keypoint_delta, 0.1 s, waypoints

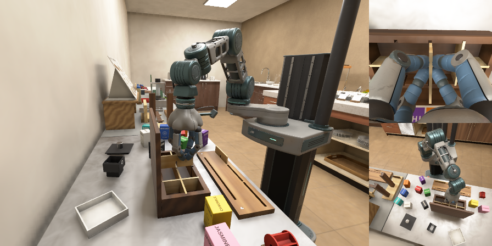R 7 267 537, 1 100 0, -51 0 -86, 7, tips 0 -13 157, 14 0 157, 0 13 157, -13 0 157. Camera 376, 1 28 96, 100 -2 0

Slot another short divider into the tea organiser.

R500500500497499495503499506t500510494i483500491m501483491r515500491
